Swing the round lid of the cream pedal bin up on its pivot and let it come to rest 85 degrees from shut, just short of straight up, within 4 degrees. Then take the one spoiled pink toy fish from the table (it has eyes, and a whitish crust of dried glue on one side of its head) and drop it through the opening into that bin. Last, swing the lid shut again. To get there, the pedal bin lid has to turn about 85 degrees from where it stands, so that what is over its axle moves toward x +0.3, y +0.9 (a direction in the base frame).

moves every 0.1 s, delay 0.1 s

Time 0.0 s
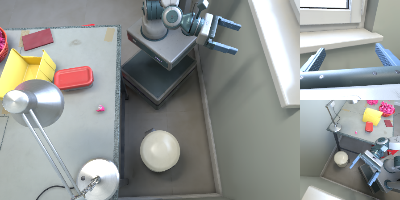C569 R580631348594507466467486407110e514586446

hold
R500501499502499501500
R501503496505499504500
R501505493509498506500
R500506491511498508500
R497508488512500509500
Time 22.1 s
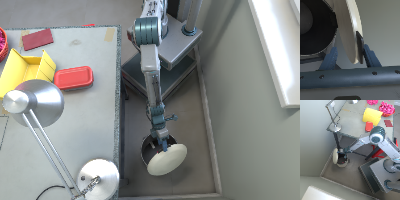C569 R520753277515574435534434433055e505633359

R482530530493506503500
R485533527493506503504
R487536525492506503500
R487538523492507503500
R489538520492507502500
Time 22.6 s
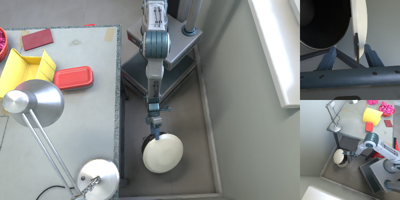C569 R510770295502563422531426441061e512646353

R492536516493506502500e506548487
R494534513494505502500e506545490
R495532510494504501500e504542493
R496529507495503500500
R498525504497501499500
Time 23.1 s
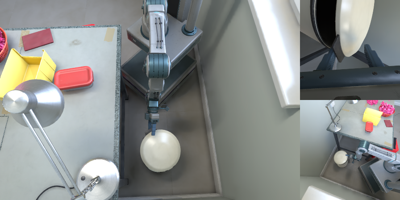C569 R506790303492553415527419447061e514671346

R499519502498500499500
R500514501498500499500
R500510501499500499500
R500507500
R500504500
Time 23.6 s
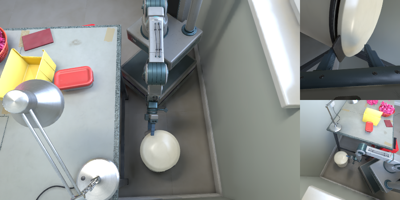C569 R505800304492549413526417451062e512684346

R500503500
R500503500499500499500
R500503500
R500503500
R500503500
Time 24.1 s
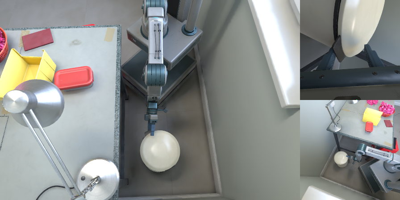C569 R505802304492548413525416451062e512686346

R500503500
R500503500
R500503500
R500503500
R500502500
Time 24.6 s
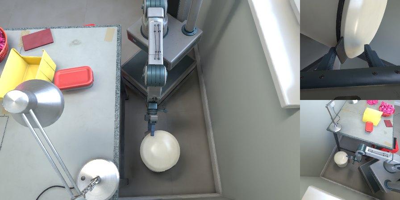C569 R505804304492548413525416451061e512688346

hold
hold
R500496508
R501491515500500500505
R502485520e505488499
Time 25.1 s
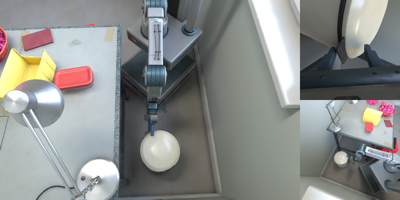C569 R505804306492548413525416451061e512688346

R501479521500500500521
R501469516
R501461509499500500515
R501461504e502462502
R500465502500500500509e503466504
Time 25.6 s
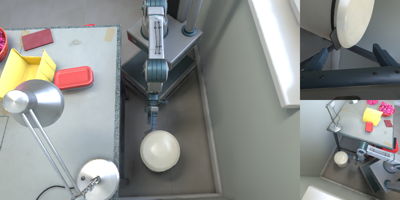C569 R506790315492548413525416452101e512676346

R500471501
R500478501
R500487500
hold
hold
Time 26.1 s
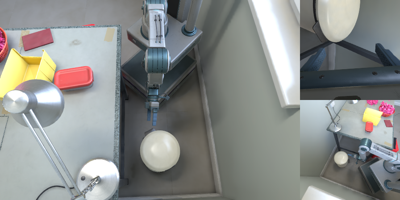C569 R506776315492548413525416451110e513661348

hold
hold
hold
hold
hold
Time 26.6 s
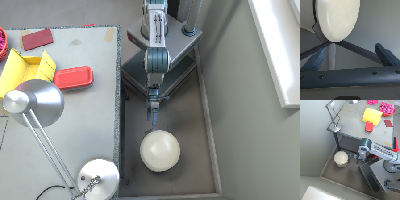C569 R506776315492548413525416451110e513661348

hold
hold
hold
hold
hold
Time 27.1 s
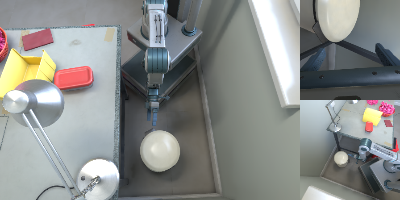C569 R506776315492548413525416451110e513661348

done
